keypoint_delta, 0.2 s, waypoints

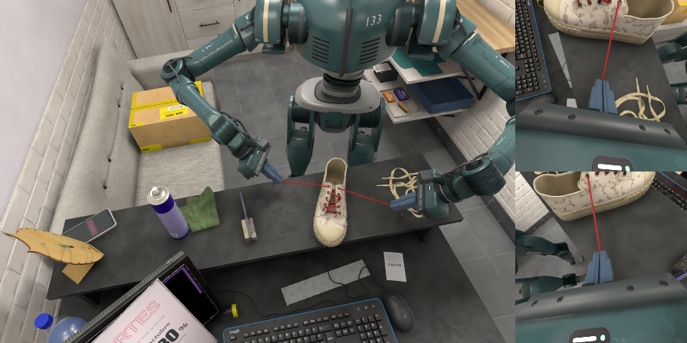R -11 735 547, 61 76 -21, -33 0 -94, 1. L 294 738 441, -61 77 19, 30 0 96, 0. Base. Camera 785, -7 79 61, 100 9 0

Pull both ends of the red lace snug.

R498500501499500495502500504 L502500499499500496501500505
